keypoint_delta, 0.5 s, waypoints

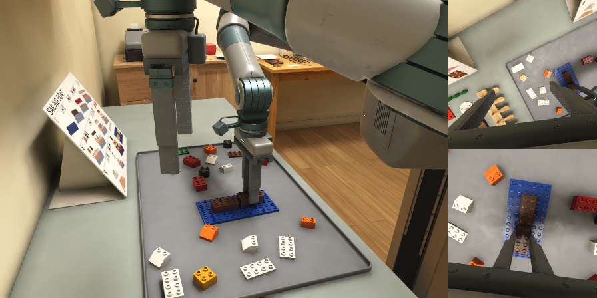R 66 455 706, 0 100 0, -31 0 95, 30. L -70 204 456, 0 100 0, 4 0 100, 128. Camera 1295, 0 42 91, 100 0 0

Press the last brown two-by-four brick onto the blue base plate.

R497508497489499529508499472 L501500500
